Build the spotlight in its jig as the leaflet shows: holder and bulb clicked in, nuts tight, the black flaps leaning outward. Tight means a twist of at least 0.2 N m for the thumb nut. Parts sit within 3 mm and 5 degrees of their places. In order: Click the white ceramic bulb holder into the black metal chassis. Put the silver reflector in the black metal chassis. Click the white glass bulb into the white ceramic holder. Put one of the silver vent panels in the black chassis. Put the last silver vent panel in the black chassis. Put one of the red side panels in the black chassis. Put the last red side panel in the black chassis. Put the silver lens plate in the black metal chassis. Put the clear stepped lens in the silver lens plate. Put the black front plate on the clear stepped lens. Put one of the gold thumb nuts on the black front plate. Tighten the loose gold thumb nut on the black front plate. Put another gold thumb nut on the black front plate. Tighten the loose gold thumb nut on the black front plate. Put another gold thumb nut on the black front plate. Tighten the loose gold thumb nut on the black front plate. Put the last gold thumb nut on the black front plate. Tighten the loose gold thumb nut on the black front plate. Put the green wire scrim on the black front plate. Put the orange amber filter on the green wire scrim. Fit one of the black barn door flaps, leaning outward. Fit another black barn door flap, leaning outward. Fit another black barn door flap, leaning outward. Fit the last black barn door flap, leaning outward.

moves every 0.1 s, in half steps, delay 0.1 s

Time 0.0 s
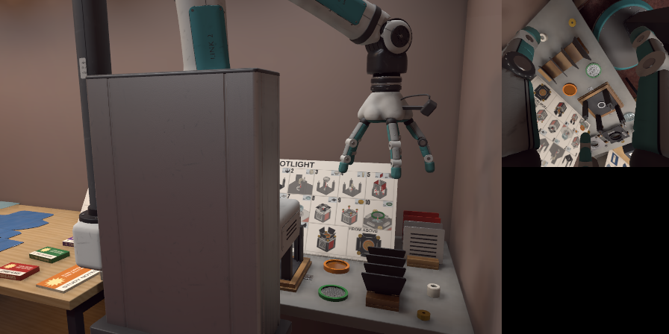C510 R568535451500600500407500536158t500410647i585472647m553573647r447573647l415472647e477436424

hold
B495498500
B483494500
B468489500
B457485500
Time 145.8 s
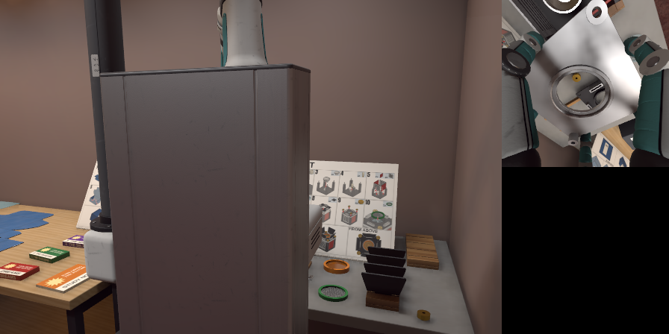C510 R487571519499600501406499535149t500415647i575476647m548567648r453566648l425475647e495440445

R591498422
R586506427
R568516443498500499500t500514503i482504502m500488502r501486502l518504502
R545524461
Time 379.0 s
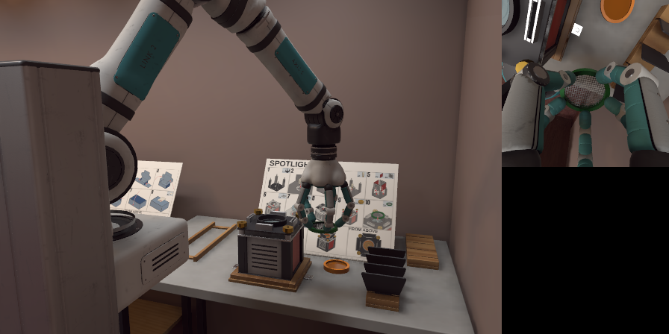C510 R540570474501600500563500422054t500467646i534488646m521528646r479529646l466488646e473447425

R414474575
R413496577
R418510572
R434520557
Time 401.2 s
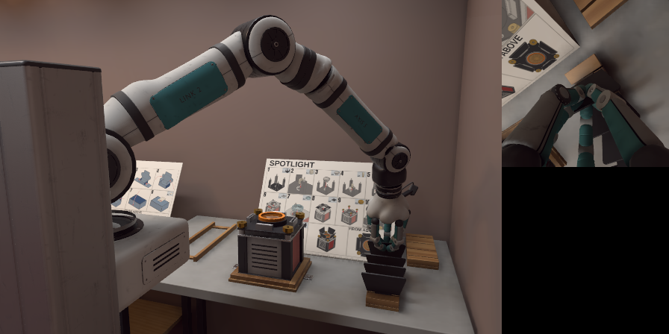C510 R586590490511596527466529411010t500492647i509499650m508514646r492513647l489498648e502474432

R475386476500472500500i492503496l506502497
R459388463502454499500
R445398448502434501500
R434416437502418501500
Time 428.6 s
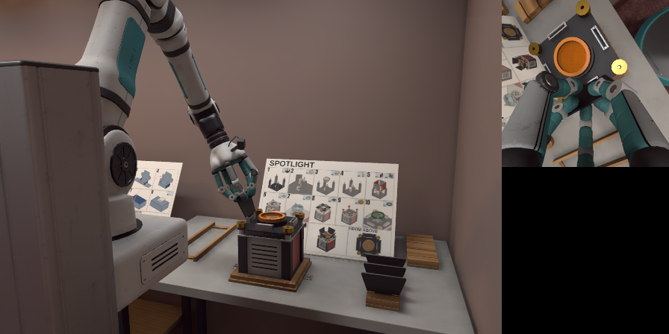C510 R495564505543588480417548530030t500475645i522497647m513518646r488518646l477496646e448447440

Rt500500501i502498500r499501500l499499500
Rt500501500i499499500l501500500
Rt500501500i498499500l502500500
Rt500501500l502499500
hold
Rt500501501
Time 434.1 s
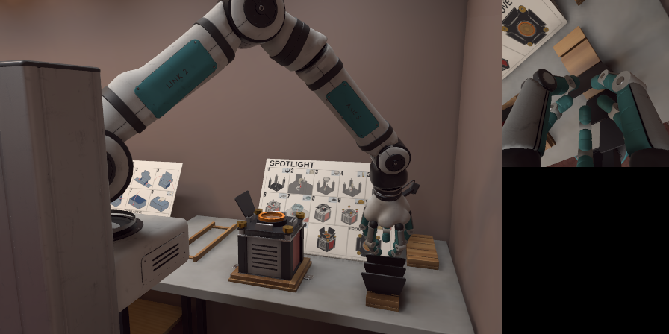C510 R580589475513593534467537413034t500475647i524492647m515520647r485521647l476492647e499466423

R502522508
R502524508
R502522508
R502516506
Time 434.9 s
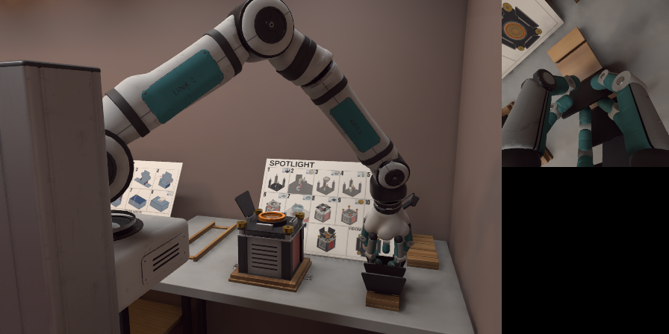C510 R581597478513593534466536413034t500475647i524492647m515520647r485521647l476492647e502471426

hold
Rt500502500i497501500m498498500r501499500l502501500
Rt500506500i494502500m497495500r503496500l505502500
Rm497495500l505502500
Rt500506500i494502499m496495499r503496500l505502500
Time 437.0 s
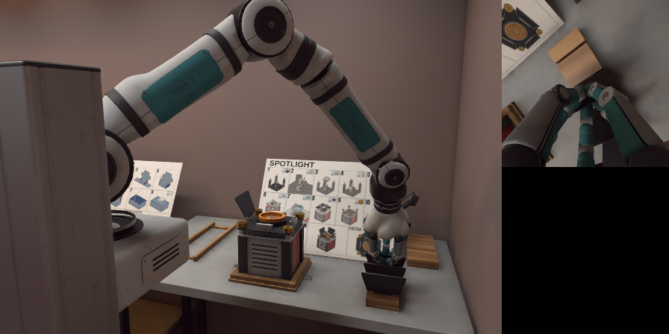C510 R581595478513593534466537413009t500492647i510498649m508513647r493512647l489497647e502470426

R489424499
R477408500i492504495
R455400502t500504497r503493497l506503497
R430404502i493504496l505503497
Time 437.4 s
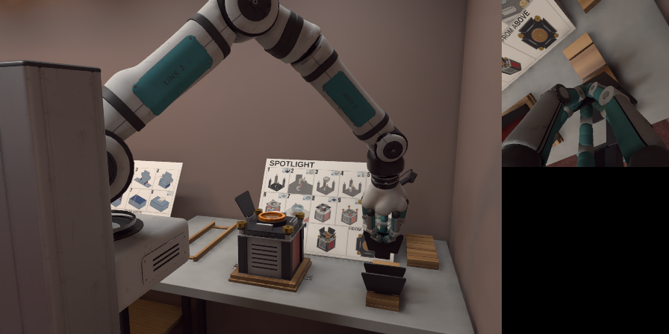C510 R576577478513593534466537414009t500492647i510498649m508513647r493512647l489497647e492459423

R410416503
R397430503
R387444503498500501500
R383456502
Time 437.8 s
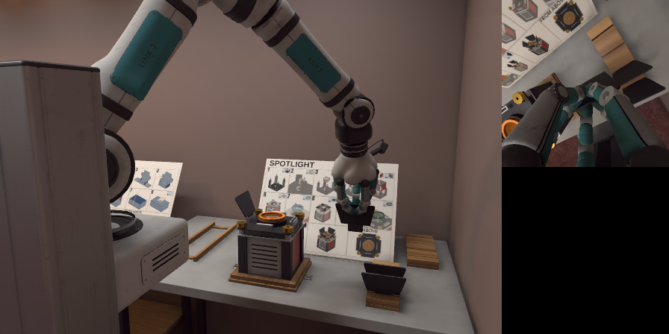C510 R559563479514593534466537413009t500492646i510498649m508513647r493512647l489497648e478448419

R381466503
R381472503499500502500i494504496
R379474503
R379478503499498502500t500504497
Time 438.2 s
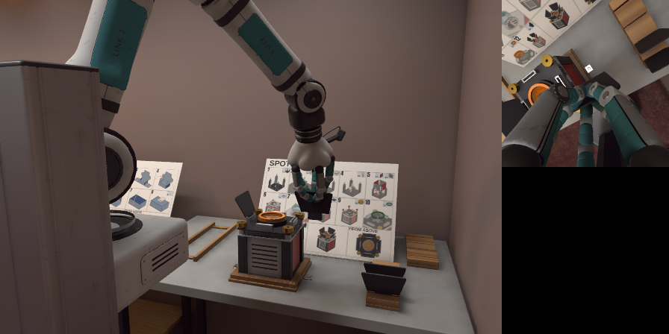C510 R530556480514593533466536413009t500492646i510498649m508513647r493512647l489497648e454438410

R385486502i494505496l504503496
R395494501l504503497
R422506502
R451516501499500502500t500503498
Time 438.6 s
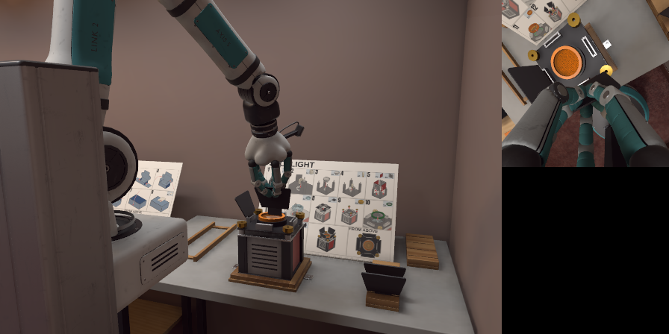C510 R510554480514594533466535413009t500491646i510498649m508513647r493512647l489497647e443436404

R477514500i495505497l504504497
hold
R502500499
hold
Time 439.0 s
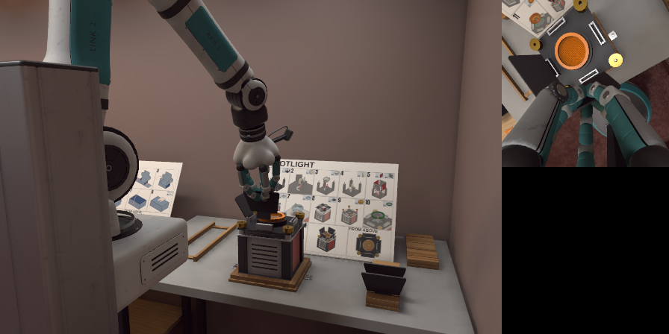C510 R505556481513594532466534412009t500491646i510498649m508513647r493512647l489497647e441436402

R501500498
hold
R499500498502500499500
R499502498506498498500l503504498
R499506496510498497500
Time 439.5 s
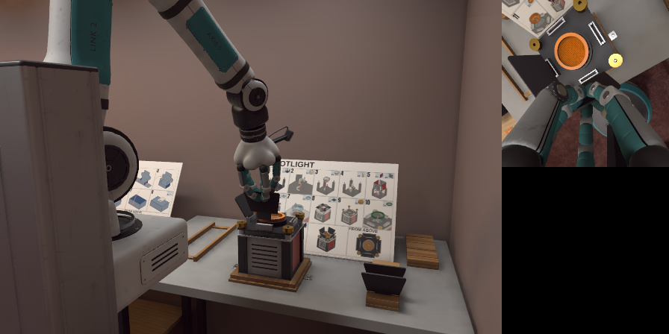C510 R505557481513594532466535413009t500491646i510498649m508513647r493512647l489497647e441436402

R499506496513498494500
R497506497511498495500i496506497
R499510496507500496500
R501512498
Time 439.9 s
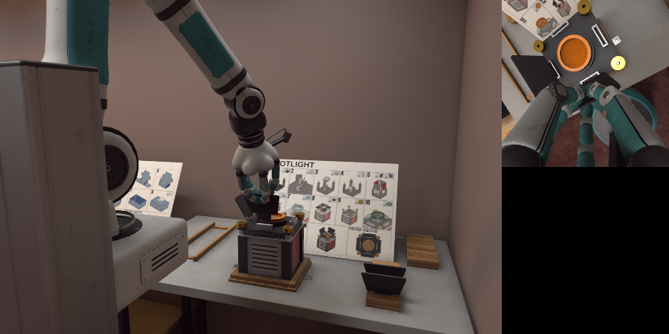C510 R505558480515590540469543415009t500491646i510498649m508513647r493512647l489497647e440435401

R502512499
R500512500t500503498
R499514498
R501514498
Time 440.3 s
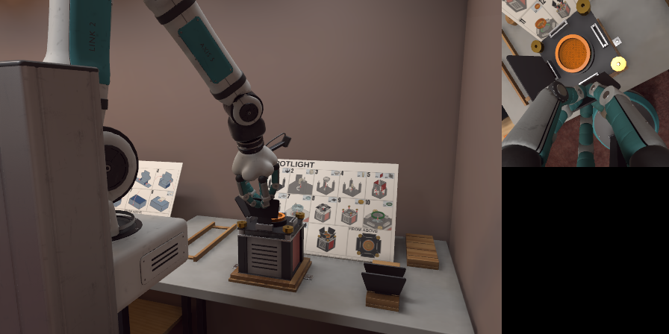C510 R505561480516590541469544416009t500491646i510498649m508513647r493512647l489497647e442436402

R502514499
R500512500
R499508498
hold
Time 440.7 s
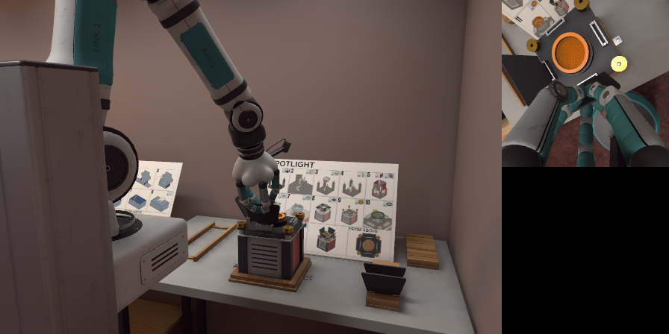C510 R505564481516590541469544416009t500491646i510498649m508513647r493512647l489497647e444436404

hold
hold
R500484500
R500470500
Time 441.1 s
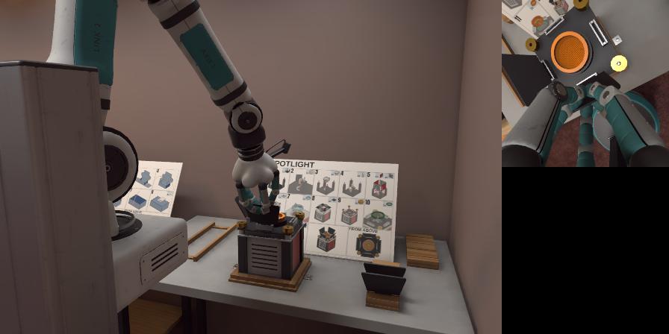C510 R505564480516590541469544416009t500491646i510498649m508513647r493512647l489497647e443436404

R502464499
R501466498i497506497l502504498
R501478498t500502498
hold
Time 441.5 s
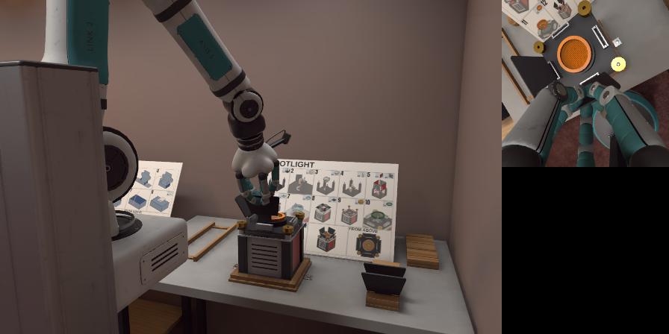C510 R505558480516590541469544416009t500491645i510498649m508513647r493512647l489497647e440435401

hold
R500500500
hold
hold
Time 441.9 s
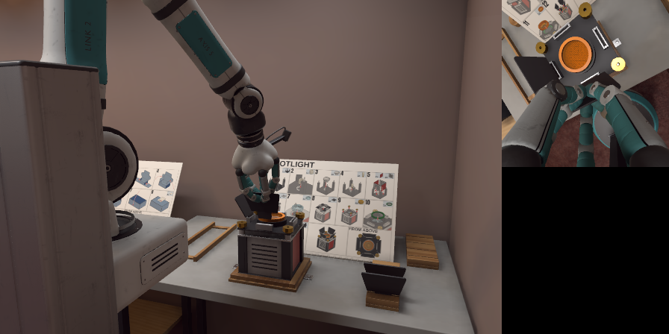C510 R505557481516590541469544416009t500491645i510498649m508513647r493512647l489497647e440435400

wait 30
R500500500498498501500
R501502502494498502500
R501502502494498502500
R501504502494500502500
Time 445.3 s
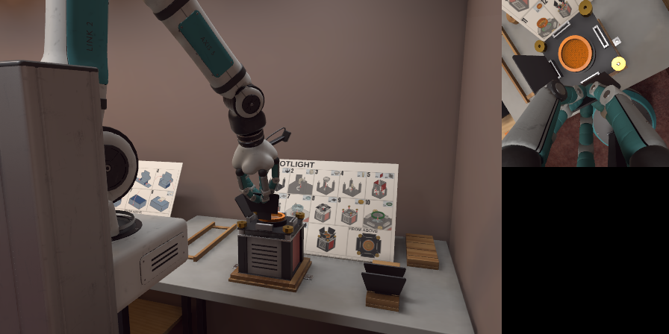C510 R505557481515591539469541414009t500491645i510498649m508513647r493512647l489497647e440435401

R501508502
R500510500
R499512498
R499512498
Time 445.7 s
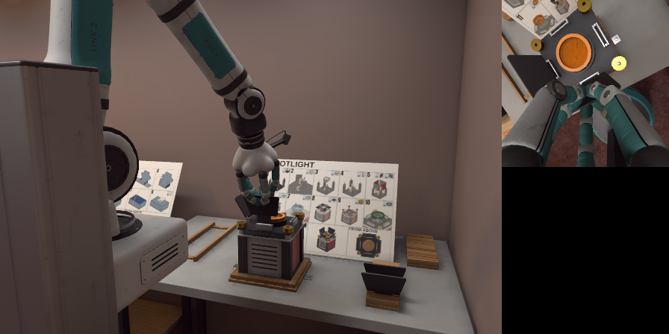C510 R505559481514592537469539413009t500491645i510498649m508513647r493512647l489497647e442436403

R502514499
R502514499
R501514498
R499512498
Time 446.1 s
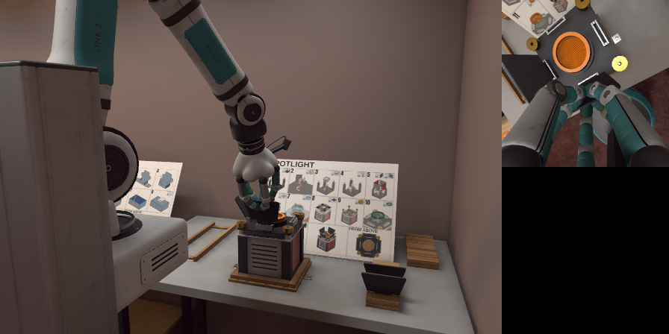C510 R505563481514592537469539413009t500491645i510498649m508513647r493512647l489497647e444436405

hold
hold
hold
hold
hold
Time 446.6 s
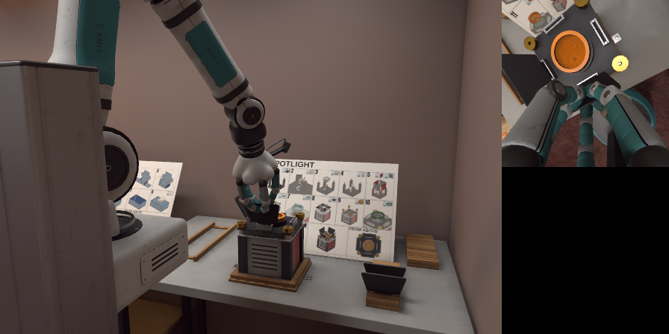C510 R505564481514592537469539414009t500491645i510498649m508513647r493512647l489497647e445436406

R502500499
R504500499
hold
hold
hold
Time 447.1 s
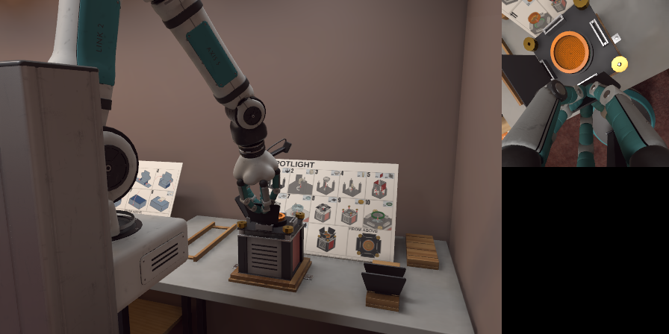C510 R505564481514592537469539414009t500491645i510498649m508513647r493512647l489497647e445436406

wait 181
Rt500500499i500505498m498496498r501495497l499504499
Rt500491500i509502500m502501499r497501499l491501500
Rt500483501i518499500m506506500r493506500l484499501
Rt500484501i517498500m507507500r493507500l485498501
Ri513496499m507506501r493507500l489496501
Rt500497500i505497499m503503500r497504500l496497500
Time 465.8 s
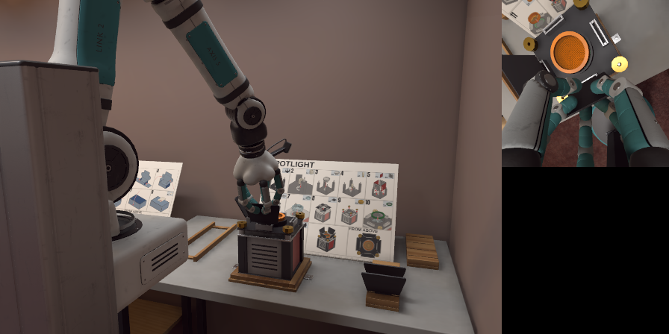C510 R505564481514592537469539414027t500476646i523497648m512517646r488517647l477496647e445436406

Rt500500501i500498500r499501500l500498500
Ri498499500m499500500l502499500
Rt500501500i497499500
Rt500501500l502500499
R498488494t500501500
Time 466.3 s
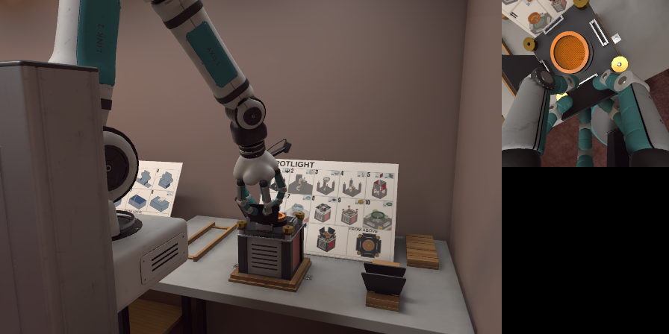C510 R505564481514592537469539414034t500474646i526494647m514520647r485520647l475493647e445436406

R497474488
R494468485t500501500i499499500
R494468485
R497478490i499499499l501499500
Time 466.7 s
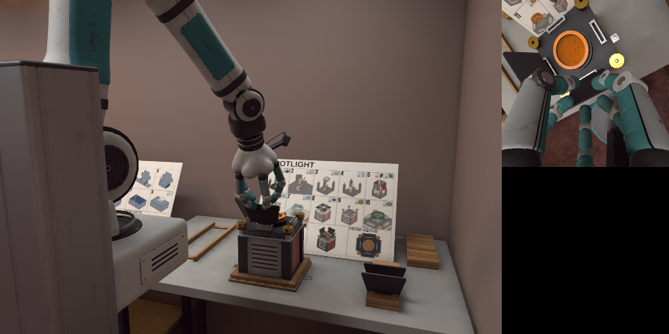C510 R504558479515592537469540414033t500475646i524493647m514520647r486520647l476493646e440435401

hold
hold
hold
hold
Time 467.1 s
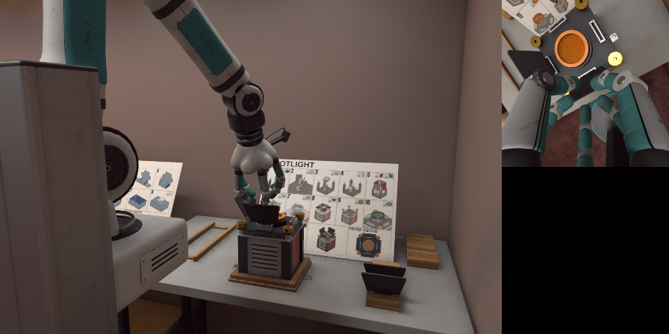C510 R504557479514592537469539414033t500475646i524493646m514520647r486520647l477492646e439435400

R499498498
R499492498e500492500
R501482498e500482500
R502470499e500472500
R500462500e500464500
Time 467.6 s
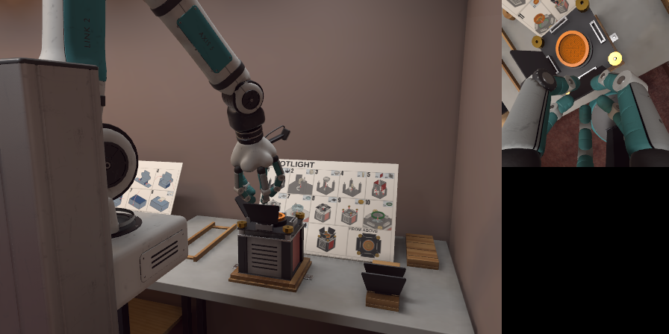C510 R504555478514592537469539414033t500475646i524493646m514520647r486520647l477492646e439432400

R499452498e497458497
R501448498e495456495
R501450498e497458497
R500454500e499458498
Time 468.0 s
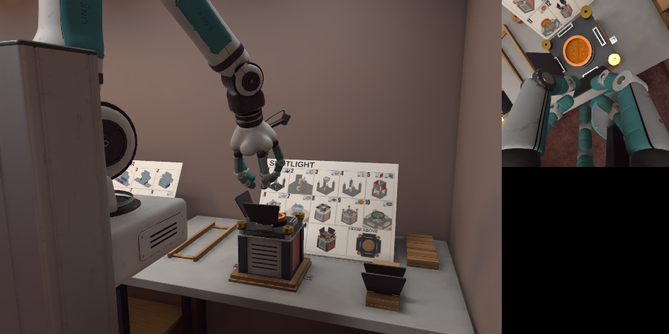C510 R504544478514592537469540414033t500475646i524493646m514520647r486520647l477492646e438423399

R500456500e500458500
R501458498e500458500
R501460498e501458502
R499458498e500458500
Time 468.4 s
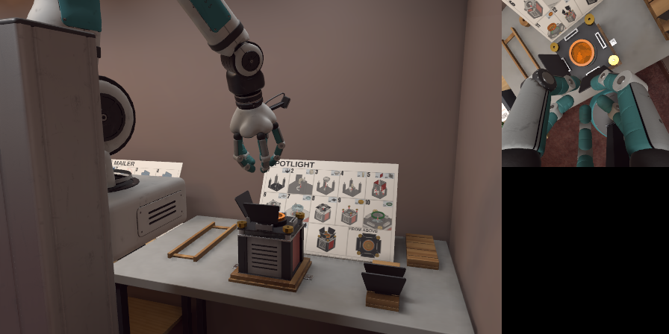C510 R504535478514592537469540414033t500475646i524493646m514520647r486520647l477492646e438414399

R500458500e501458502
R502458499e500458500
R501460498e501460502
R501460498e500458500
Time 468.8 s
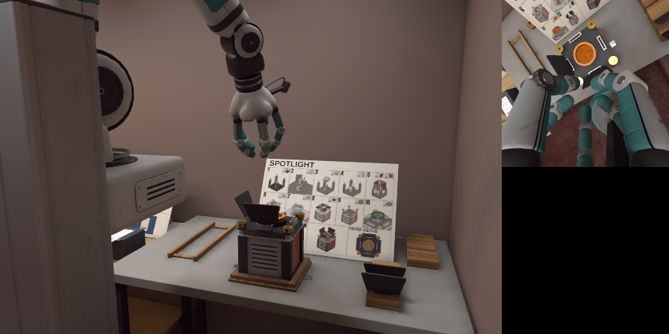C510 R504526479514592537469540414033t500475646i524493646m514520647r486520647l477492646e438405399

R499458498e500458500
R500456500e500458500
R500458500e500458500
R501460498e501458502
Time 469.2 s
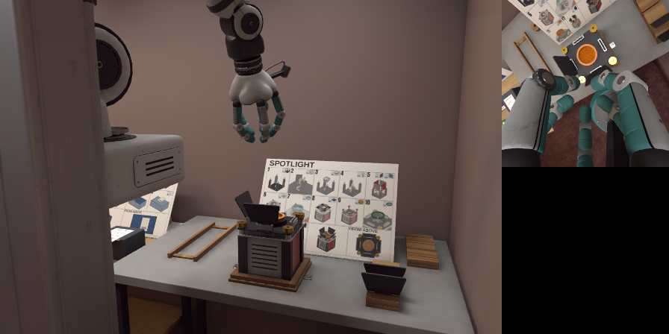C510 R504517479514592537469540414033t500475646i524493646m514520647r486520647l477492646e438396399

R501458498e500458500
R501456498e500458500
R500460500e502458501
R499468498e506458507
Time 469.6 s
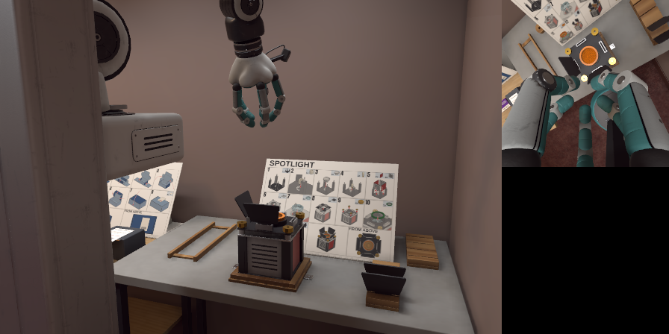C510 R504510479514592537469539414033t500475646i524493646m514520647r486520647l477492646e438390399

R501480498e506468507
R501490498
hold
hold
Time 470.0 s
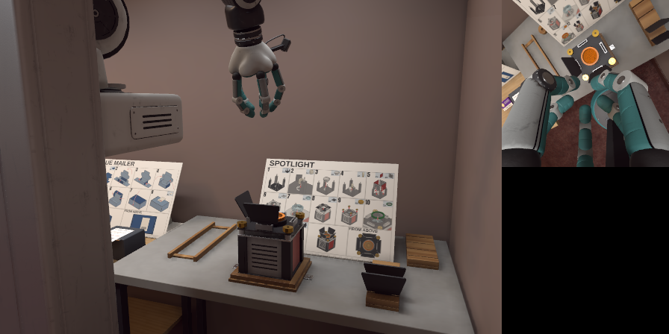C510 R504505478514592537469539414033t500475646i524493646m514520647r486520647l477492646e439383400

hold
R502498499
R504502499t500498500i502499500m501501500r499502500l498499500
R517518495
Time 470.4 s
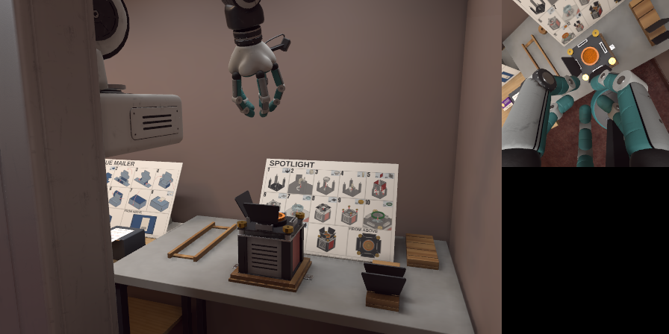C510 R504505478514592537469539414033t500475646i524493646m514520647r486520647l477492646e439383400

R535538491498500501500
R557564487m501501500l499500500
R574582484498500501500
R584594482496500501500
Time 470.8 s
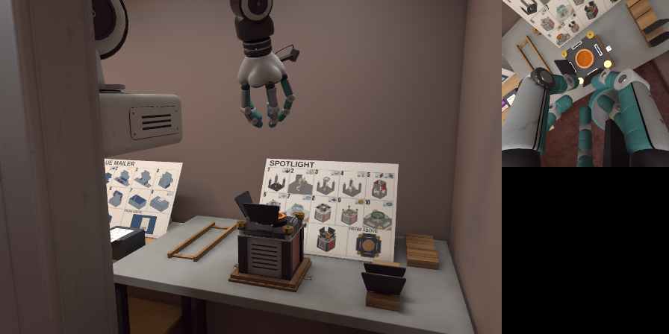C510 R513516477514592536469538413037t500473646i525492646m515521647r485522647l475492646e453386410

R586596479496502501500
R586598479496502501500
R585598477
R585598477498502499500
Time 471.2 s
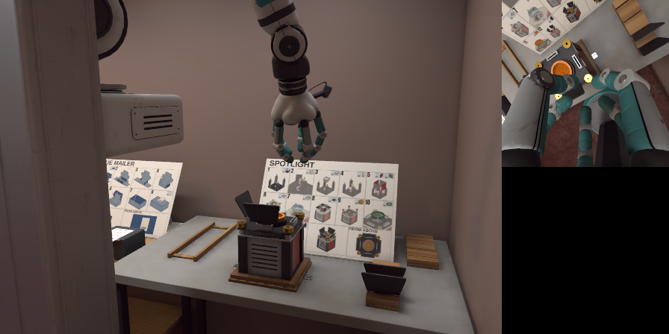C510 R531537473512594533468535412037t500473646i526492646m516522647r485522647l475492646e477396422

R586596479498502499500
R586596481496500501500
R586596479496500501500
R584596480
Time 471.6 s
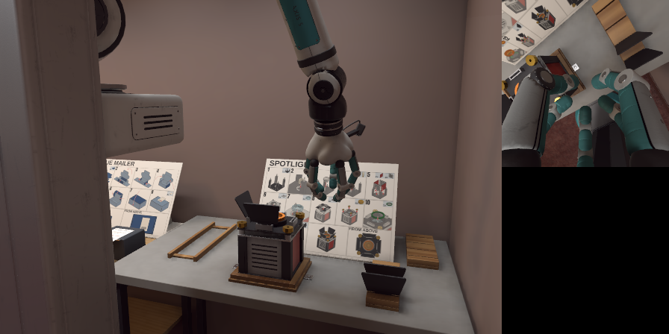C510 R550558468511595531467533411037t500473646i526492646m516522647r485522647l475492646e498414426

R584594480498502499500
R582592482498502499500
R576586484498502499500
R560568486498502501500
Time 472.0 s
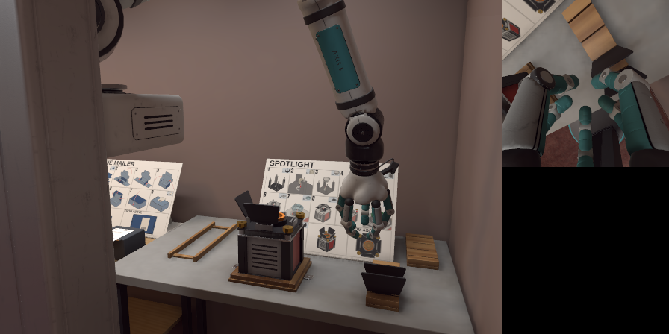C510 R565577465511595529466531411037t500473646i526492646m516522647r485522647l475492646e509430427

R543546491
R524524496499500498500
hold
R500498500
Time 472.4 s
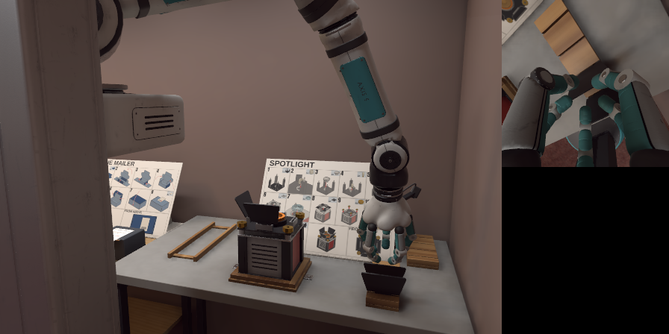C510 R575588463510596528465530411037t500473646i526492646m516522647r485522647l475492646e516443426

hold
hold
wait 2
R496496499
hold
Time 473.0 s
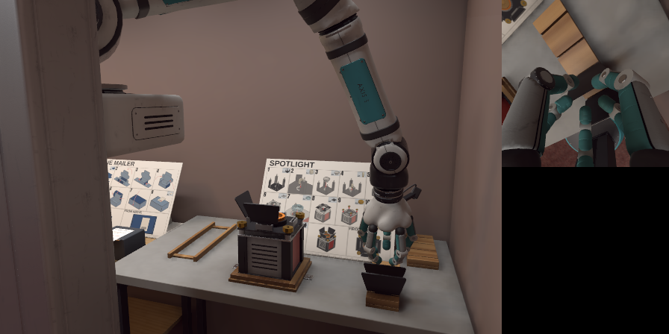C510 R576588463511595528465530411037t500473646i526492646m516522647r485522647l475492646e516443426

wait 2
R498500501
R496506501
R497516503
R500524506
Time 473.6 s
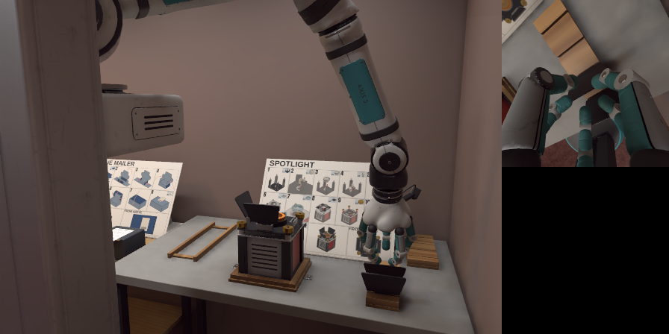C510 R575589463511595528465530411037t500473646i526492646m516522647r485522647l475492646e516444426

R500526506
R502522506
R499518504
R499512504
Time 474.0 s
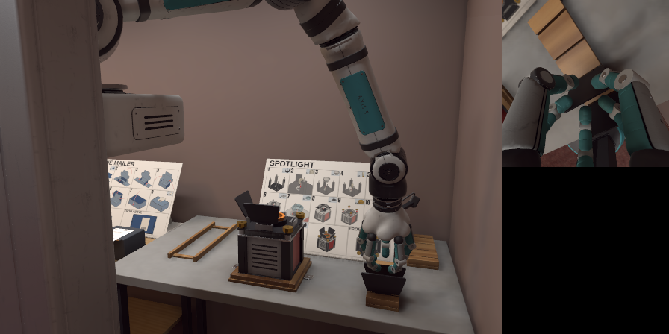C510 R576595464511595528465530411037t500473646i526492646m516522647r485522647l475492646e517449428

R499506502
hold
hold
hold
